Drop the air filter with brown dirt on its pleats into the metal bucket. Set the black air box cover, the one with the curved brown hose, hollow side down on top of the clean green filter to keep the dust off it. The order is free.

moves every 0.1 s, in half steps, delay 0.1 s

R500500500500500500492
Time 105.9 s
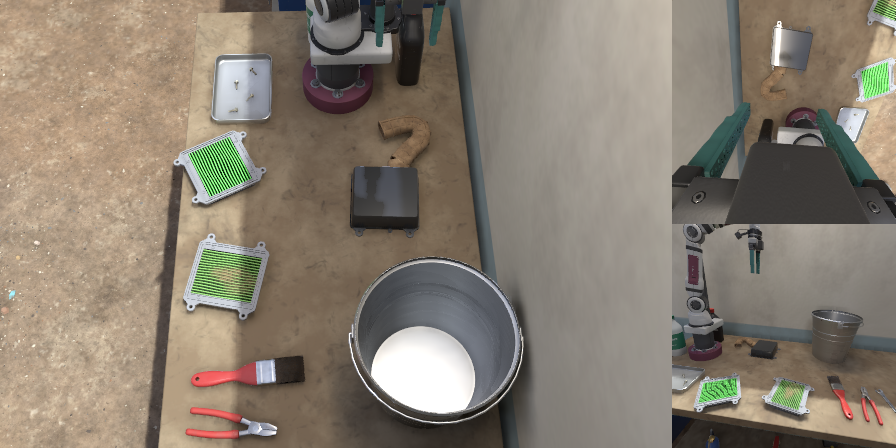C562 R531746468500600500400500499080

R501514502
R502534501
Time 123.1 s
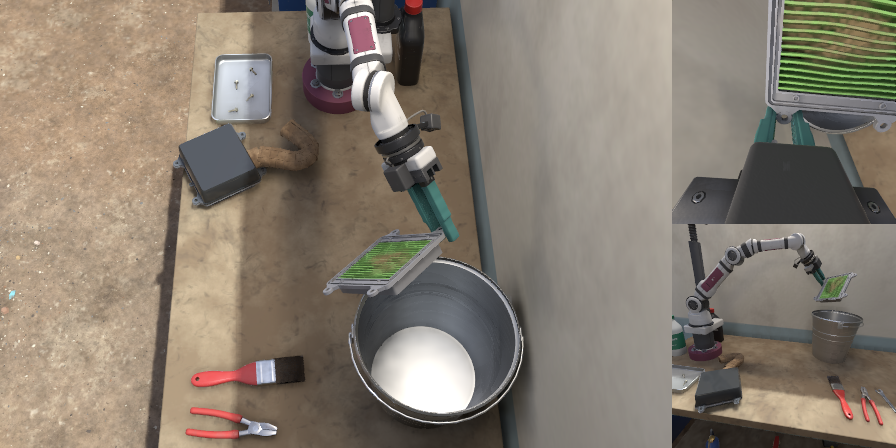C562 R546753374546563437443575534017

R586500451485510485500
R571500457488508487500
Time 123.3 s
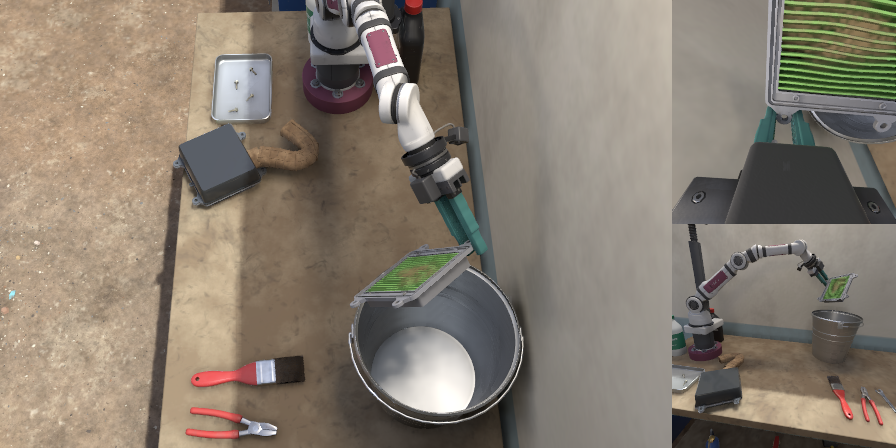C562 R556753369547557432449580531017

R549500469490506493500
R530502481493504496500
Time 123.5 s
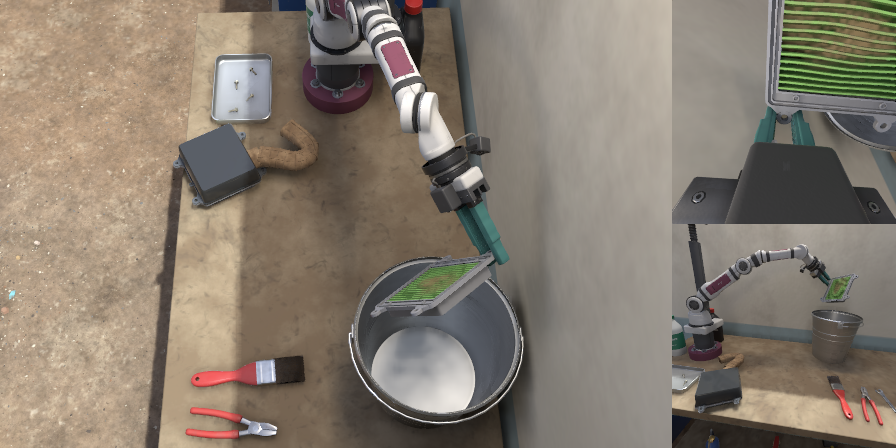C562 R563753365547552429453583530017

R512502490
hold
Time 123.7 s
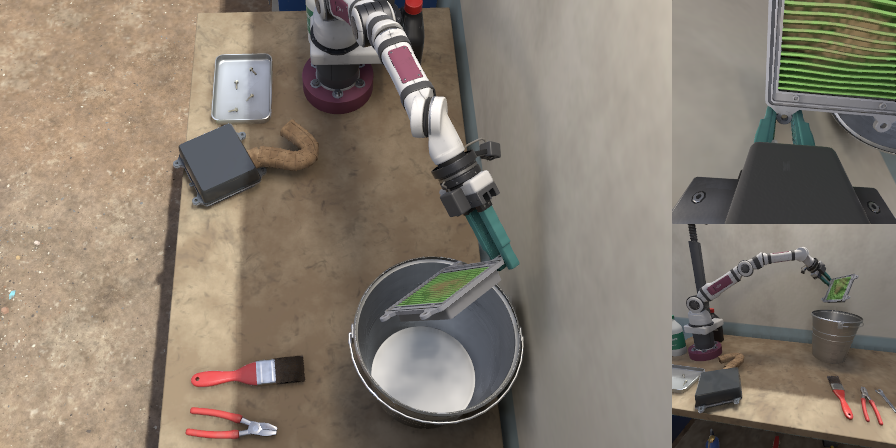C562 R566753364547550427454584529017

hold
hold
hold
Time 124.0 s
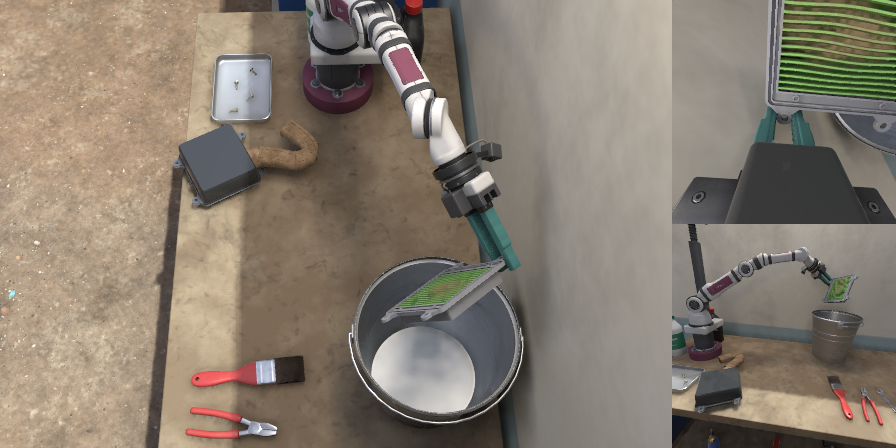C562 R566753363547550427455584529017

R504528493
R507558488
R507582490
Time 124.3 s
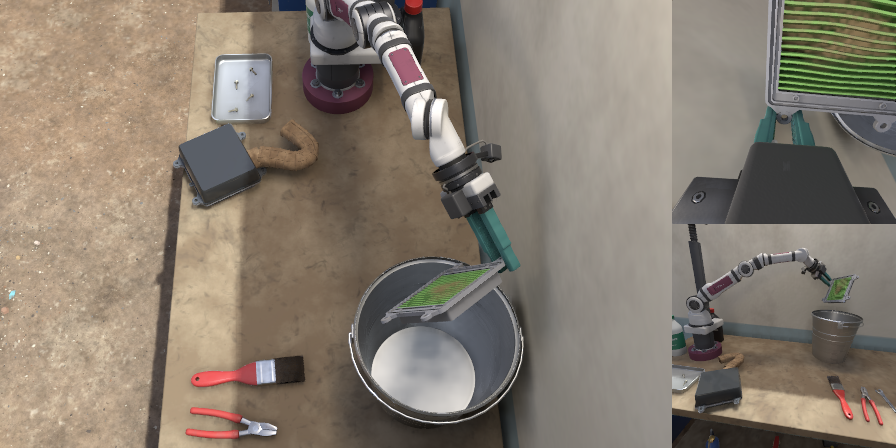C562 R566755363547550427454584529017

R503592495
R500594500
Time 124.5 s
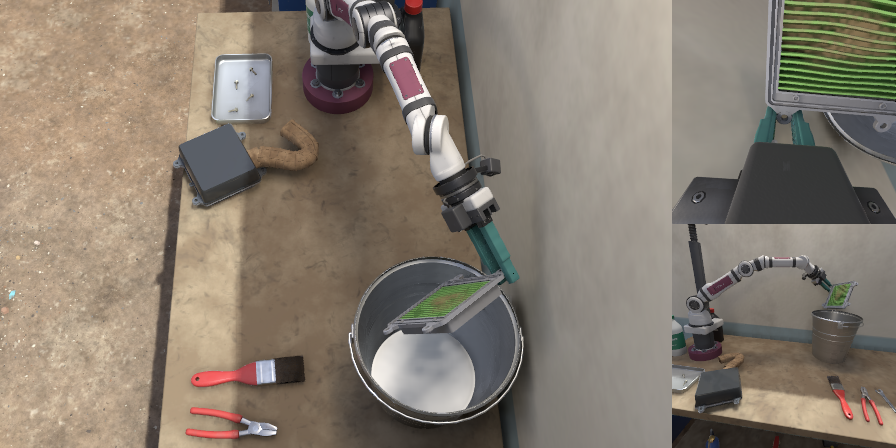C562 R567763361547550427454584528017

R499588502501502502500
R499568502
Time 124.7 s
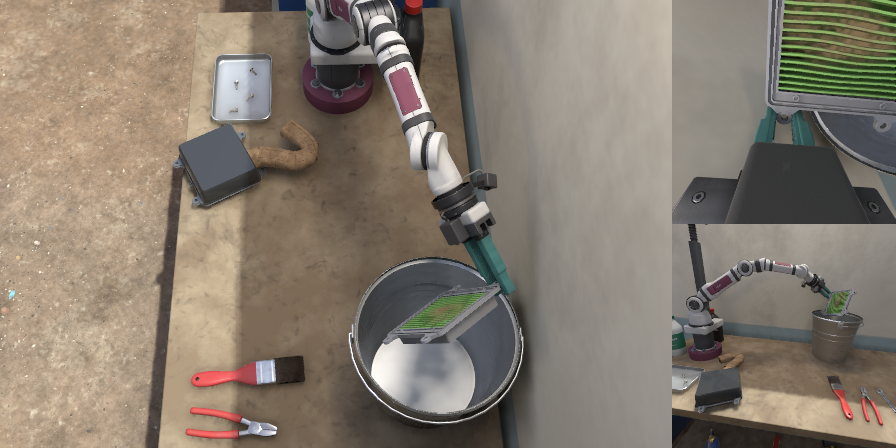C562 R567771361547550427455584528017

R498546501500500500517
R498524501
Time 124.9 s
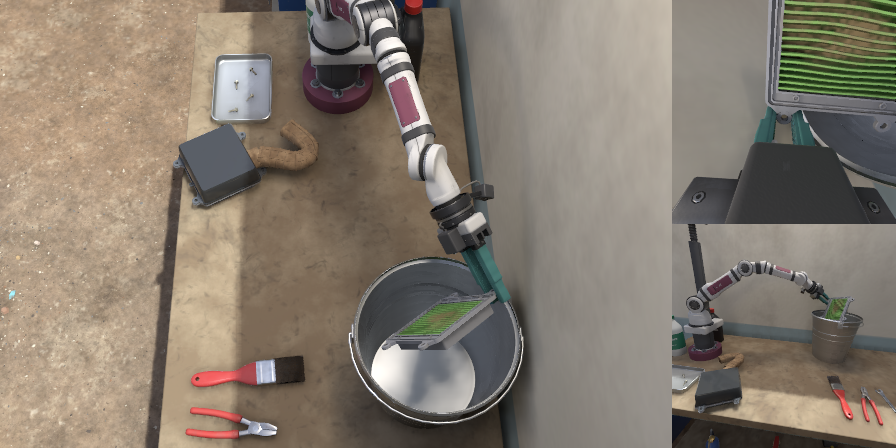C562 R567781361546550427454584529017

hold
hold
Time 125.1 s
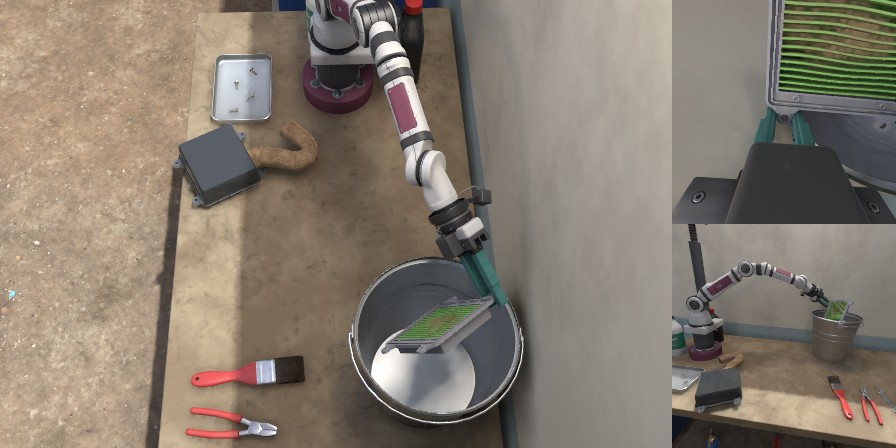C562 R567784361547549427455585528024

hold
hold
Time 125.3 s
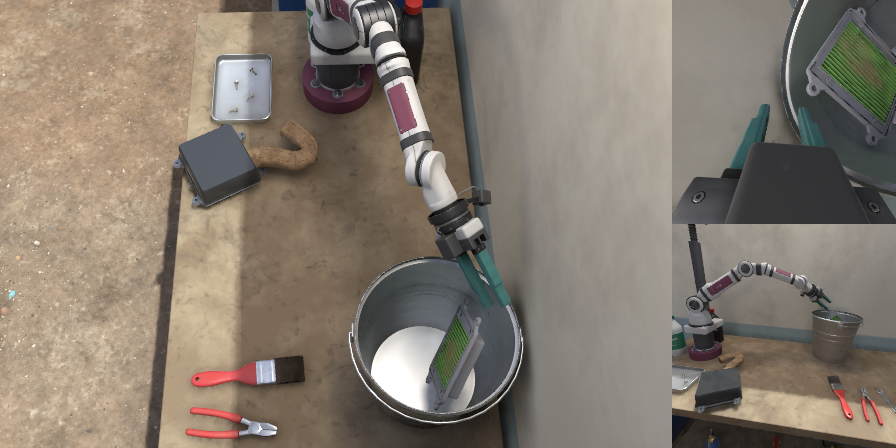C562 R567784361547550427455584528034

hold
hold
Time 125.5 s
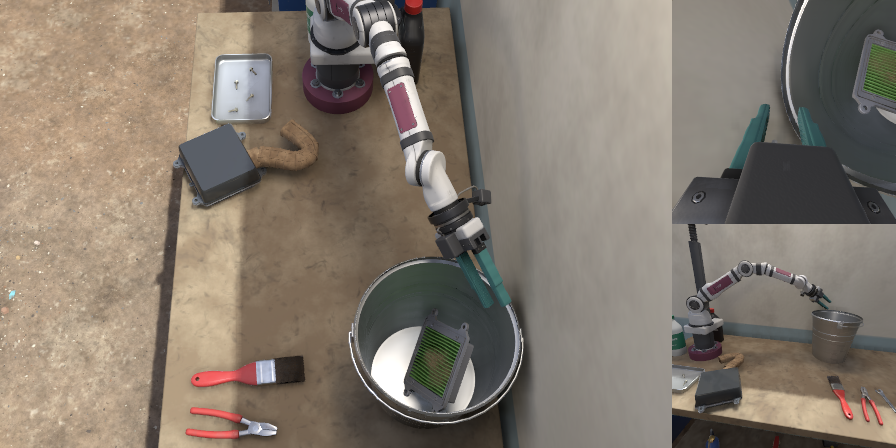C562 R567784361547550427455584528034

R490478517
R481454535500500500540
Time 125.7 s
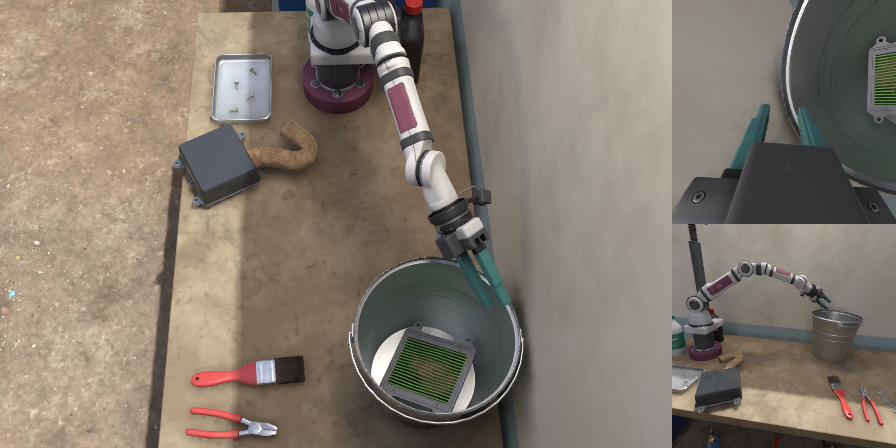C562 R567784361547550427455584528034

R479428543502500499540
R485414544502500501540
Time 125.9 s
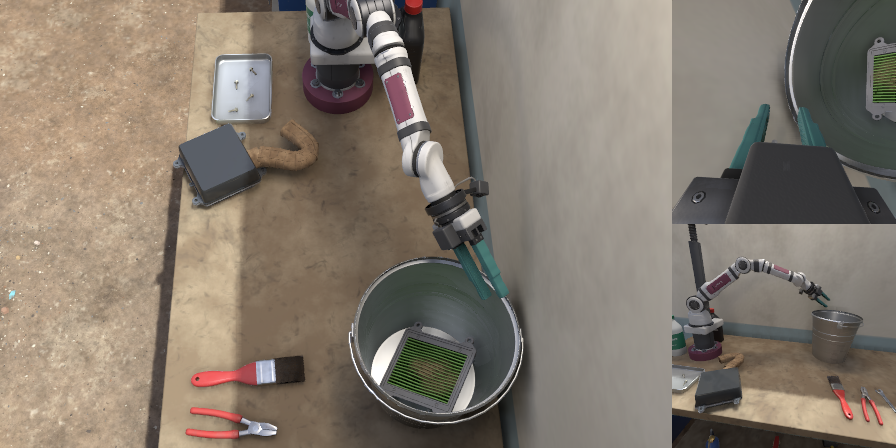C562 R565781364547550427455585528034

R490418538
R495434526500500500500
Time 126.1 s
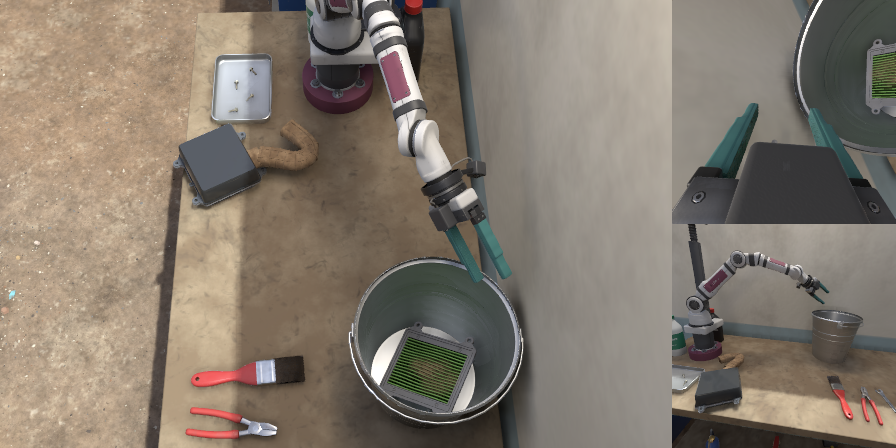C562 R563773368547550427455584529061

R498462515
hold
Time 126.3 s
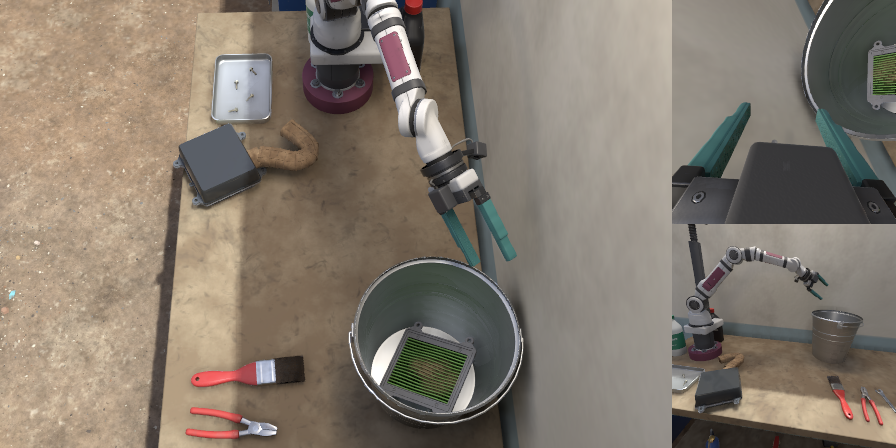C562 R562763372546550427454584529079

hold
hold
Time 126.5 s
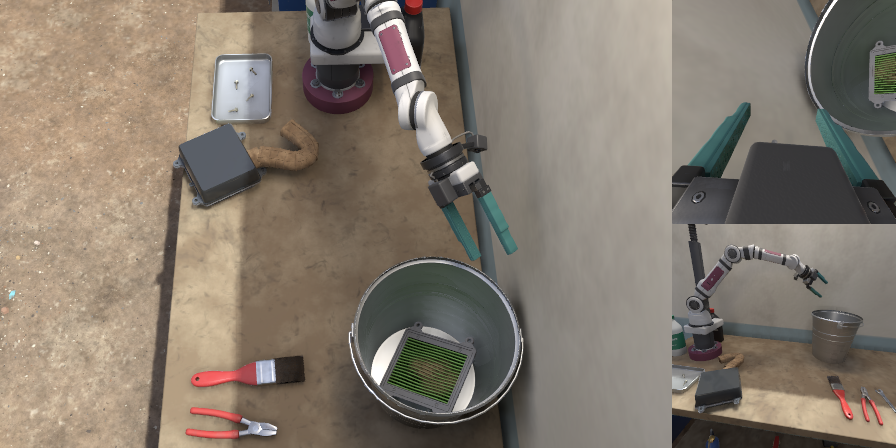C562 R562762373547550427455584529079

hold
hold
